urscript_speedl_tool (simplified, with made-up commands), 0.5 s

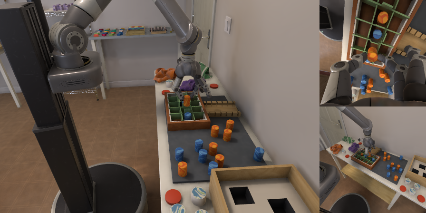R 112 488 876, 0 100 0, 96 0 29, 27, tips 0 -27 175, 30 95 176, 0 23 178, -30 100 175. Camera 1453, -2 53 85, 100 4 0

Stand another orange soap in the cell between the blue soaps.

speedl(in_tool([0.002, -0.001, 0.089, 0.00, 0.00, 0.00]), a=5)
rq_move(234)
set_thumb([0.000, 0.000, 0.000])
set_index([0.000, 0.000, 0.000])
set_middle([0.000, 0.000, 0.000])
set_ring([0.000, 0.000, 0.000])
